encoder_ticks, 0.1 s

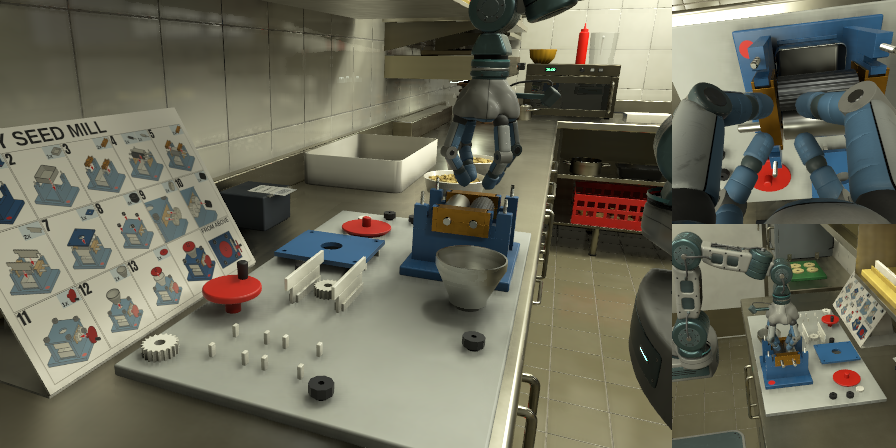R joints 74 -68 -3 115 0 67 -44, 404 -193 1010, 0 0 -100, 79 61 0, 35, tips 0 -26 157, 28 0 157, 0 28 157, -27 0 157. Torso joints 572. Base. Camera 308 717 1199, 35 -89 -30, -93 -37 1
2894,1272,2013,3362,2049,2814,1546,35,0,-26,157,28,0,157,0,28,157,-27,0,157,572,0,0,2048

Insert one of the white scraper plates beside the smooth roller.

2823,1272,2012,3342,2052,2835,1756,28,0,-21,155,22,0,155,0,22,155,-21,0,155,572,0,0,2048
